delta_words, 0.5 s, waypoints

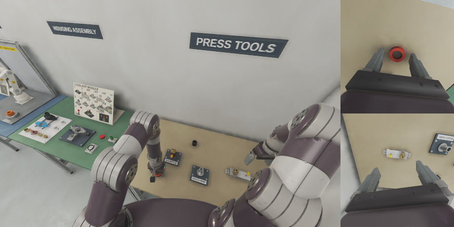R 435 627 295, 0 100 0, -100 0 1, 94. L -80 842 328, 0 100 0, -95 0 31, 66. Base. Camera 867, 0 70 72, 100 0 0

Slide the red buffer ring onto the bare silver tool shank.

R right 0 L down 11 tipaway 0 B500500500
